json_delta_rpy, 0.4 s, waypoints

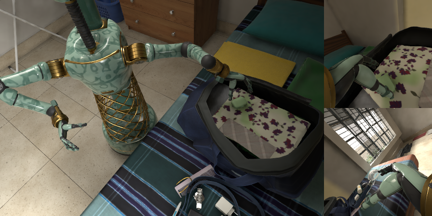R 380 -93 683, 34 94 -5, 93 -34 -10, 81, tips 13 -10 103, 18 89 104, 3 90 105. L 325 577 684, 46 15 -88, 19 -98 -7, 78, tips 13 6 105, 18 -85 105, 3 -84 105. Camera 841 255 1397, -59 -1 -81, 14 98 -11

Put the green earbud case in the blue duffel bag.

{"right": {"position": {"x": -0.4, "y": 0.6, "z": 0.2}}, "left": {"position": {"x": -20.2, "y": -32.3, "z": 80.0}, "rotation": {"roll": 0.1, "pitch": 0.1, "yaw": 0.1}, "grip": 0.98, "thumb": {"thumb_x": 0.3, "thumb_y": 0.4, "thumb_z": 0.0}, "index": {"index_x": 0.0, "index_y": -0.3, "index_z": 0.3}, "middle": {"middle_x": 0.1, "middle_y": -0.6, "middle_z": 0.0}}}
